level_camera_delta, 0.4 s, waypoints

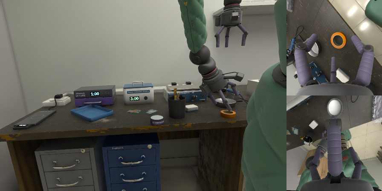R 393 -24 769, 0 100 0, 97 0 22, 102. L 349 207 664, 55 83 11, -24 28 -93, 93. Camera 272, -1 23 97, 100 5 0

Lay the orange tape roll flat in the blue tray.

R500500500500500500501 L524538508
